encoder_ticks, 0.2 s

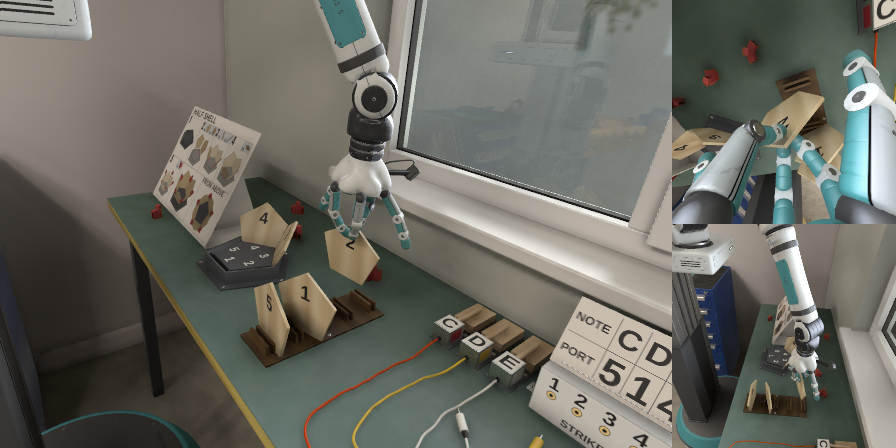R joints 36 66 86 10 32 119, 521 -305 169, 1 11 -99, -96 -27 -4, 2, tips 0 -8 145, 97 -31 141, 6 7 146, -6 7 146, -98 -32 141. Torso joints 986. Base. Camera 50 -834 486, 58 71 -40, 79 -60 7
2457,2803,3021,2164,2407,3404,2,0,-8,145,97,-31,141,6,7,146,-6,7,146,-98,-32,141,986,0,0,2048

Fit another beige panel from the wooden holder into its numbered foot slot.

2477,2783,3075,2244,2416,3185,16,0,17,125,90,-29,145,-9,-13,128,9,-12,128,-94,-30,143,986,0,0,2048
